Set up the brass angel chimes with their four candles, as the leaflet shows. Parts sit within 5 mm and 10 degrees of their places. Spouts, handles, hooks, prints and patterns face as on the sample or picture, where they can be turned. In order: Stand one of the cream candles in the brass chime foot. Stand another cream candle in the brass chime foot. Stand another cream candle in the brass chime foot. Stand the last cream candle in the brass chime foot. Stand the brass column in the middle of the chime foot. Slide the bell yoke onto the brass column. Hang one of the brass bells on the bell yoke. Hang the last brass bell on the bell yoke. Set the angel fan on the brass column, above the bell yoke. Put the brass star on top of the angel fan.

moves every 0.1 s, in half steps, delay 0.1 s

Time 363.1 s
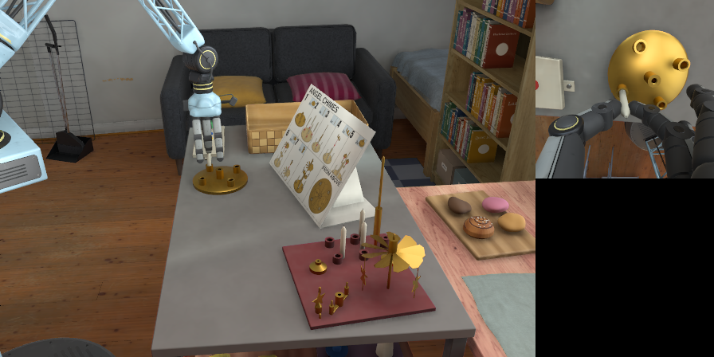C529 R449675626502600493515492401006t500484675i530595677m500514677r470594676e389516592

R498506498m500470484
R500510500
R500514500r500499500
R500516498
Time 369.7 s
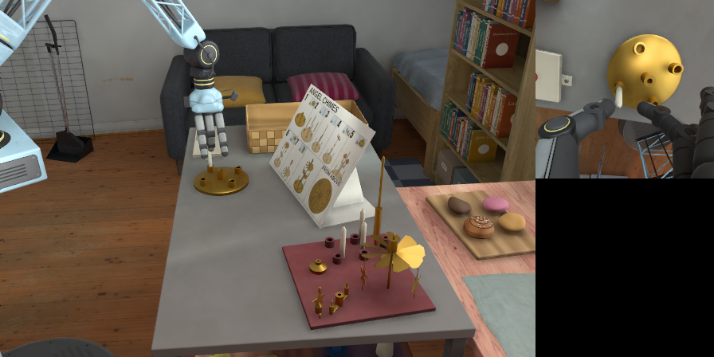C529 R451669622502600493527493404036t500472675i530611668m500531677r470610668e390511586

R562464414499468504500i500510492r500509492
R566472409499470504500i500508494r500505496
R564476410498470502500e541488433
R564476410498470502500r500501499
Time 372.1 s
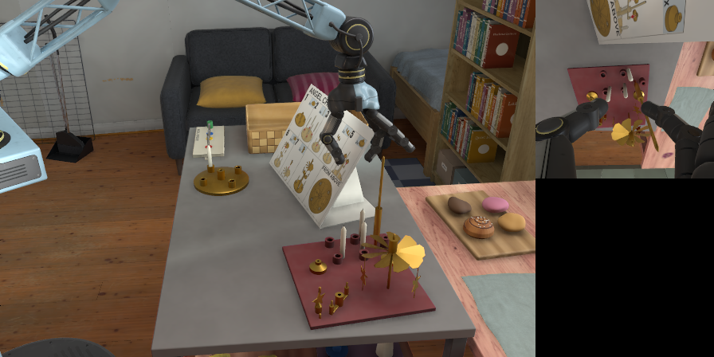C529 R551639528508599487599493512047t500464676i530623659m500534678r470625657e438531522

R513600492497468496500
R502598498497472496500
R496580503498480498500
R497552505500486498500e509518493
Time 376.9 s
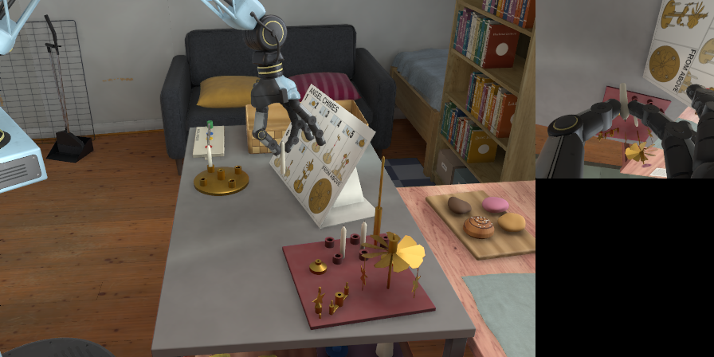C529 R503640547514598488591492541007t500483675i530594676m500513677r470594676e410499528

R414538561m500483493
R419536567
R424538572
R427538578
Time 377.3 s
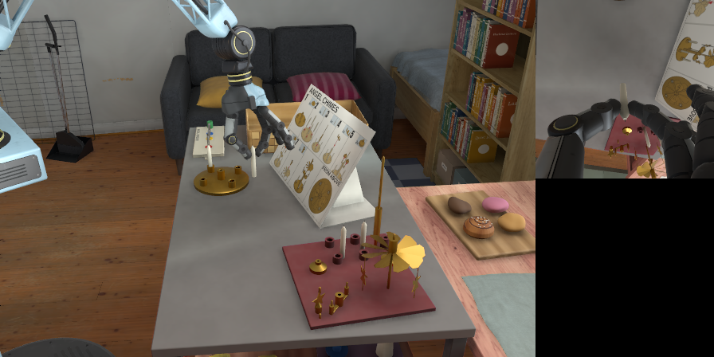C529 R485649560514598488591492541007t500483675i530594676m500513677r470594676e405496536

R427538578
R427536578
R428536577t500509496m500484493
R428536577e488514556
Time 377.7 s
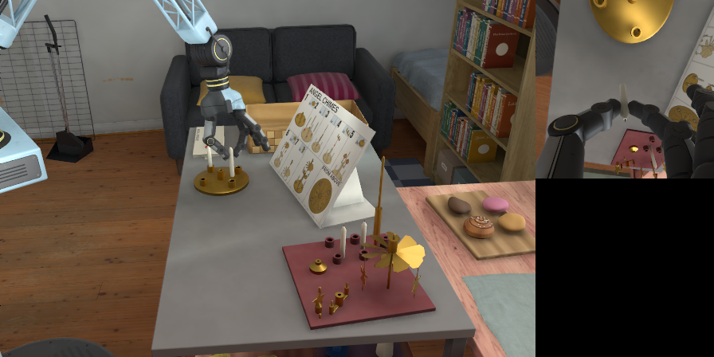C529 R469657577514598488591493541007t500483675i530594676m500513677r470594676e401497549

R428538577
R432536575500500502500t500510496
R435532568
R451524552
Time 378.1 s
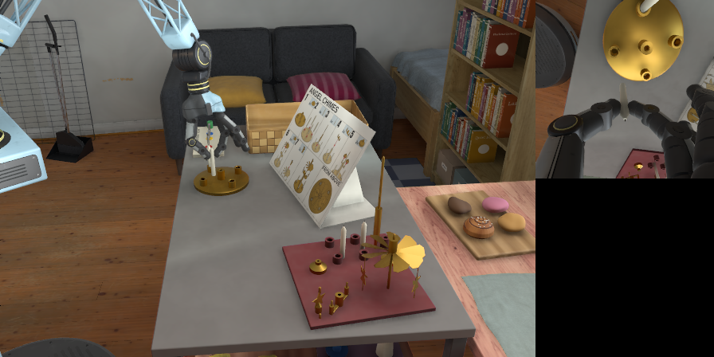C529 R454665593513598487591493541007t500483675i530594676m500513677r470594676e398500562

R466516533500500500500
R484508516
hold
hold
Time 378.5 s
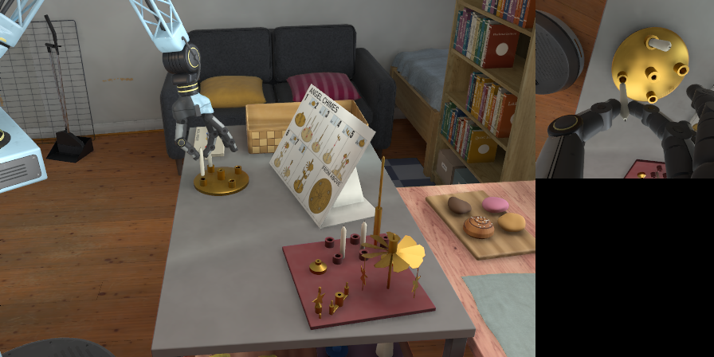C529 R446669602513598487591493541007t500483675i530594676m500513677r470594676e395502570

hold
hold
R500504500
R500508500
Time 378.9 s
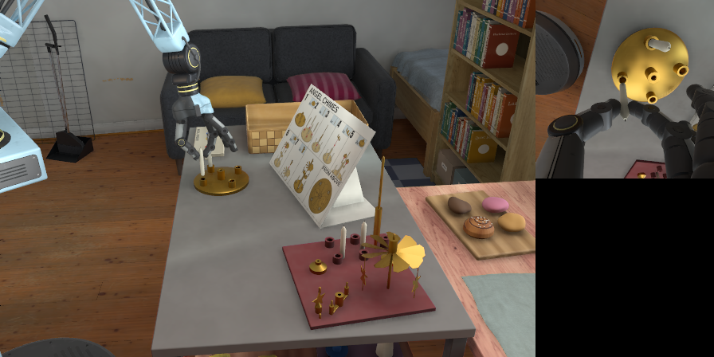C529 R446669602513598487591493541007t500483675i530594676m500513677r470594676e395502569

R500510502
R498510502502500500500
R498510502
R500510500
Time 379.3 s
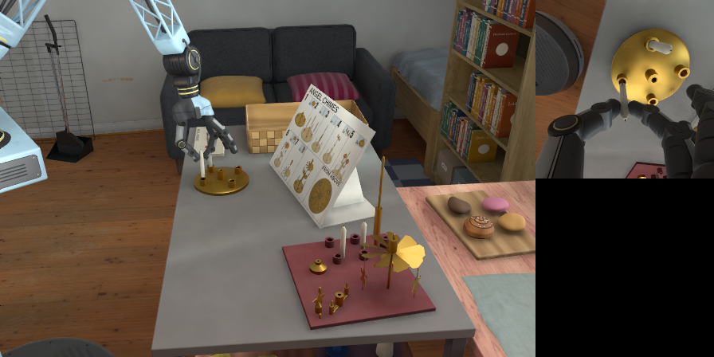C529 R446671602513598488591493541007t500483675i530594676m500513677r470594676e396503570

R500510502
R500510500
R500510500
R500510500
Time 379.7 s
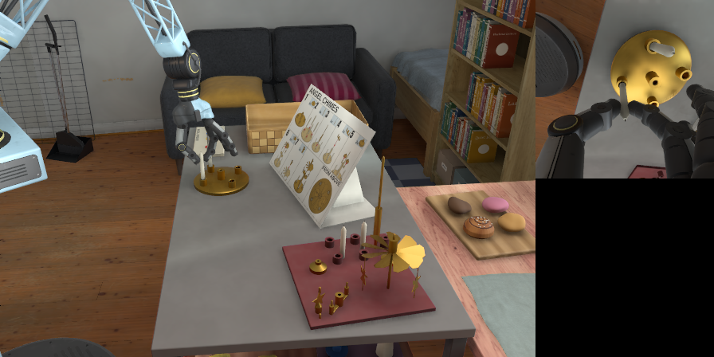C529 R446673602513598488591493541007t500483675i530594676m500513677r470594676e396505572

R500510500
R500514498t500510496m500482492
R500516498
R498516498t500511496m500481492
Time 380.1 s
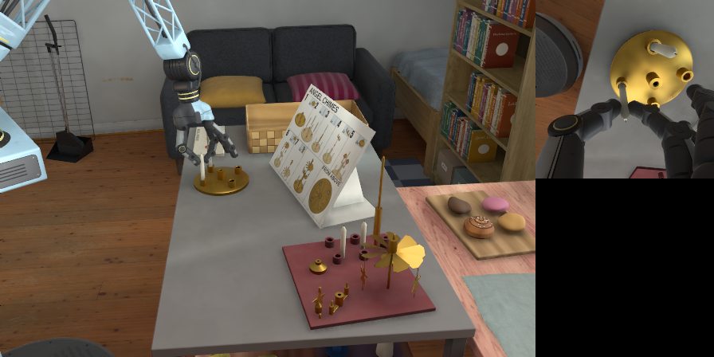C529 R446674602513598488591493541006t500484675i530594676m500513677r470594676e397506573

R498518500m500480491
R500500500t500512495m500479490
Rm500479491
hold
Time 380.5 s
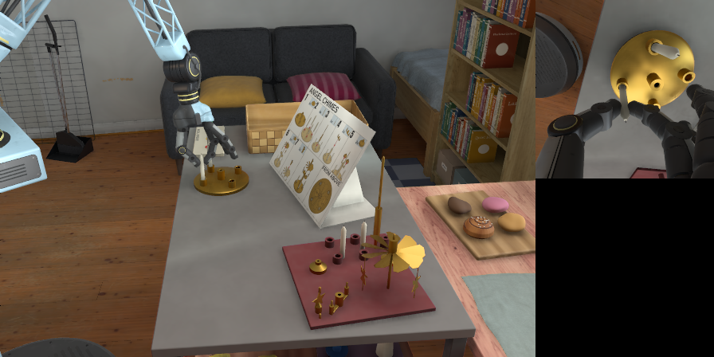C529 R446675602513598488591493541007t500483675i530594676m500513677r470594676e397506573

R500498500
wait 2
R498502500t500518492i500501500m500472485r500501500
R498504500t500519492m500470484
R500508500
R500512498i500499500r500499500
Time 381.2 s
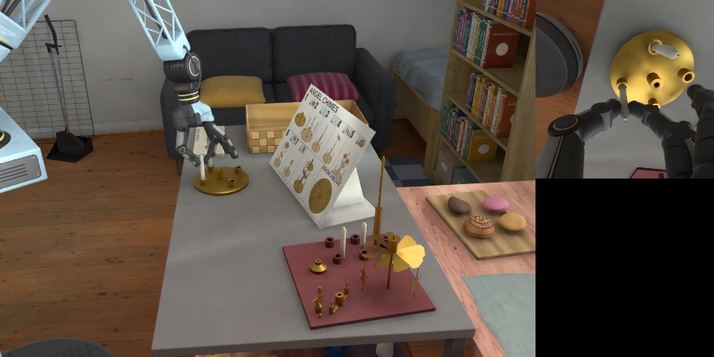C529 R446675602513598488591493541006t500484675i530595676m500513677r470595676e397506573

R500514498
R500518498
R500522500
R500524500
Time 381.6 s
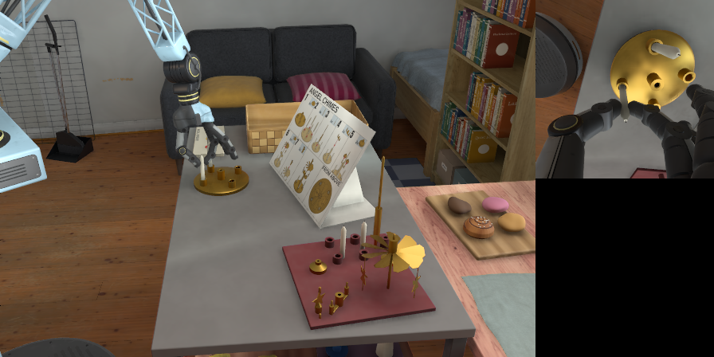C529 R446676602513598488591493541006t500484675i530594676m500513677r470594676e397507574

R500522498
hold
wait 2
R500514498
R500518498
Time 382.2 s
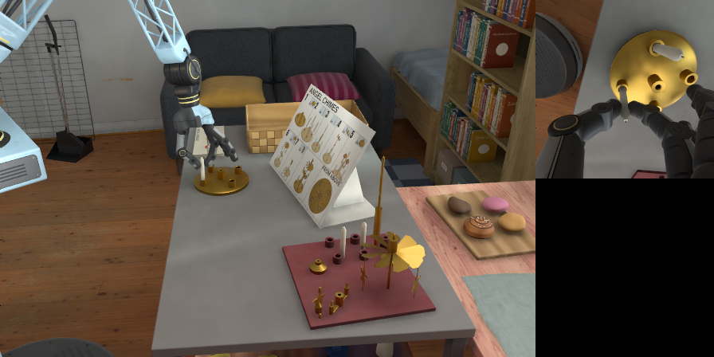C529 R446677602513598488591493541006t500484675i530594676m500513677r470594676e398508574

R500524498
R500526500
R500522500t500519491
hold
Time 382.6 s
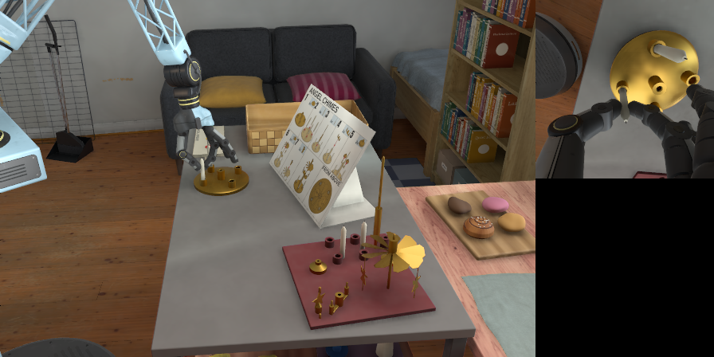C529 R446679602513598488591493541005t500485674i530594676m500513676r470594676e398509575

R500520498
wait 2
R500510498t500510496m500482493
R500504498t500501500m500498500
R502502498t500499500m500499500
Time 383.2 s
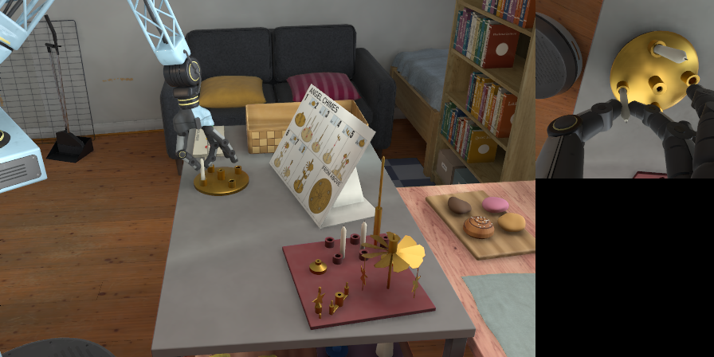C529 R446679602513598488591493541006t500484674i530594676m500514676r470594676e398508575

Rm500500499
Rt500500499m500500499
Rt500499500
R500500500t500496500m500504500
R500496500t500489501i500514493m500510501r500514493
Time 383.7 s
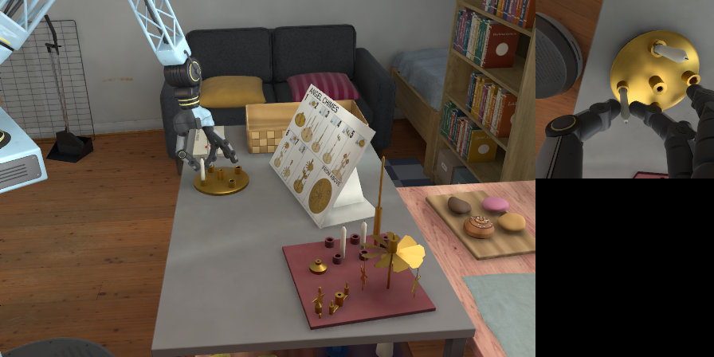C529 R446679602513598488591493541010t500482674i530594676m500516676r470594676e398509575

R500484500t500485501i500517491m500514501r500517491
R503470493500498500500t500485501i500520488m500514501r500517490
R518464471502492502500i500517488m500510501r500516489
R536466444502486502500i500513490r500513490
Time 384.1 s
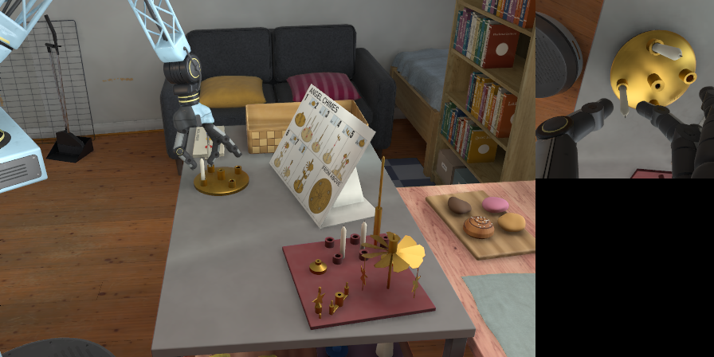C529 R446675602513598488591493542037t500469675i530611667m500529677r470610668e397506573

R551476422502484502500r500509493
R556486413505484503500i500504497r500505496
R557492409505484503500
R559492406504484501500
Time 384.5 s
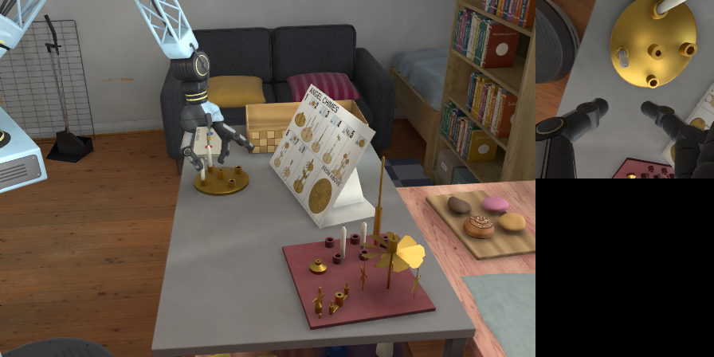C529 R455670587513599492585493551047t500464676i530624658m500534678r470624658e402502558

R556494411502484502500
R556494413502484502500e527500433
R558494411502484502500e520500444
R558494411502484502500e519502449
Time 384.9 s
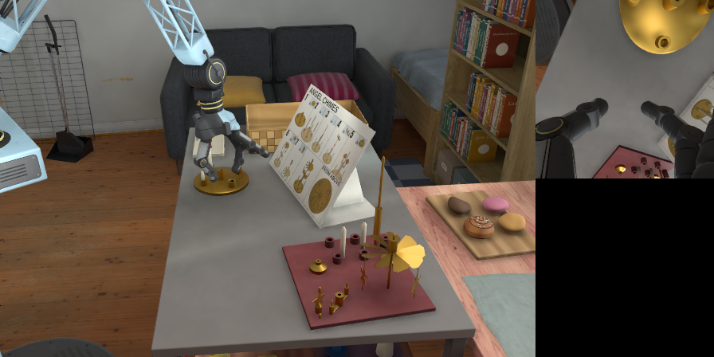C529 R468669568512599495578493562047t500464676i530625657m500534678r470624657e410501541

R562494412502484502500e521508450
R568494415504484501500e524512444
R571494421504484501500
R578494426502484502500
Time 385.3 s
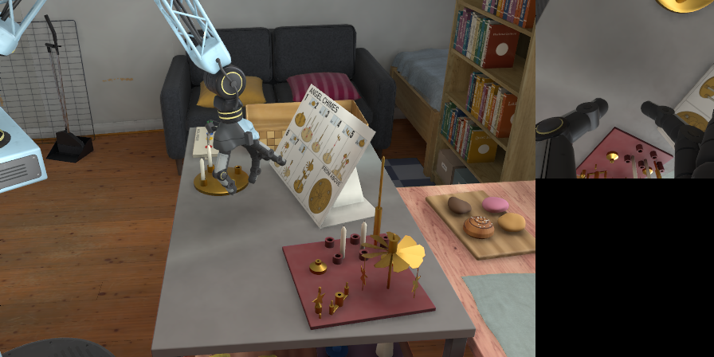C529 R483667547511599499570493571047t500464676i530625657m500534678r470624657e416503525

R583494431502482502500
R586496439502482502500
R590494440502484502500
R591494442502484502500
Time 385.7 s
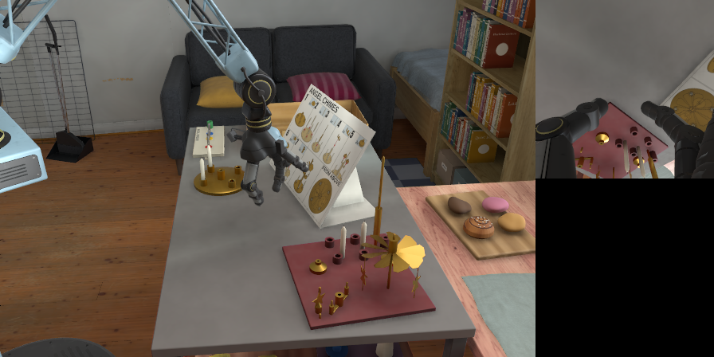C529 R499666534509600502561493579047t500464676i530625657m500534678r470624657e422509513

R591494442502484502500
R591494442502484502500
R591494442502484502500
R591496442502484502500
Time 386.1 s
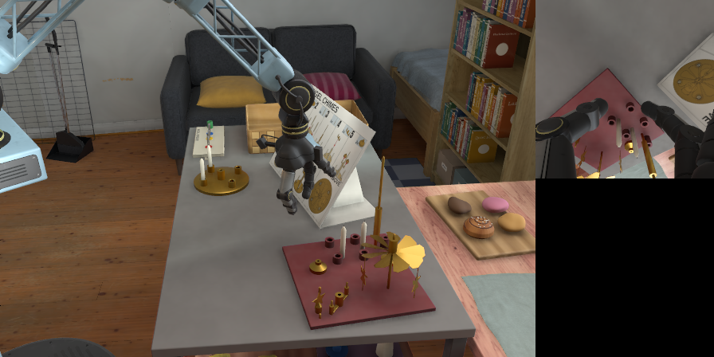C529 R518664521506600504551493586047t500464676i530625657m500534678r470624657e430519501

R587500445502484502500
R580506450502486502500
R558514465502488500500
R535518479500490500500
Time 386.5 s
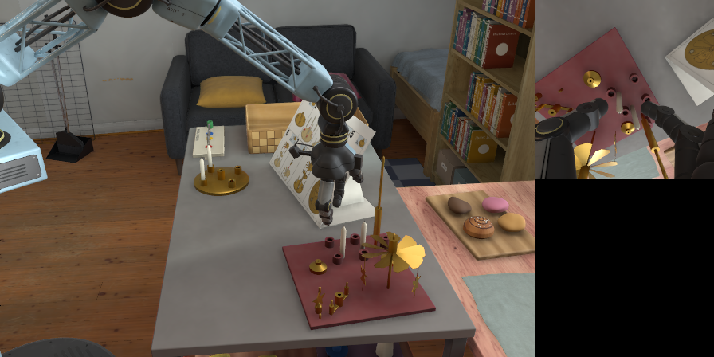C529 R536664510503600506540493591047t500464676i530625657m500534678r470624657e438534492

R515512490
hold
hold
hold
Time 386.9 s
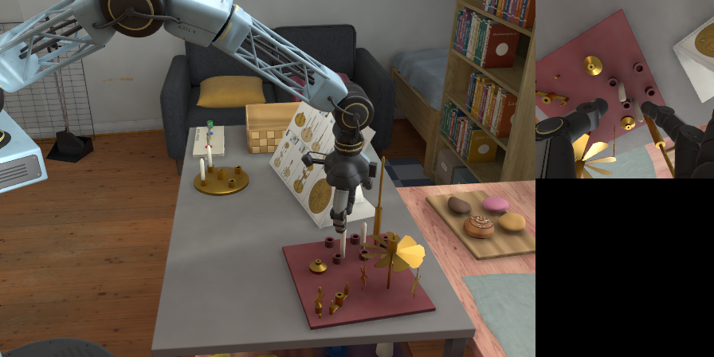C529 R541667507502600507536493593047t500464676i530625657m500534678r470624657e441540491

R500510500t500501500m500498500
R500524498t500504500m500495500
R500538498t500508500m500492500
R500544500t500510500m500490500
